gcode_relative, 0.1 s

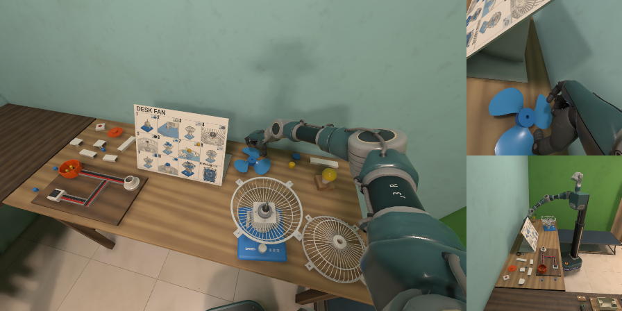R 691 -227 83, 0 1 -100, 86 51 1, 36, tips 15 12 112, 15 82 113, 6 44 74, -10 40 66, -21 39 59. Base. Camera 132 -19 727, 65 -12 -75, -19 -98 0

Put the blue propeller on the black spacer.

G91 G1 X1.6 Y-1.5 Z-7.5 A0.0 B-0.2 C-0.8 S36.2
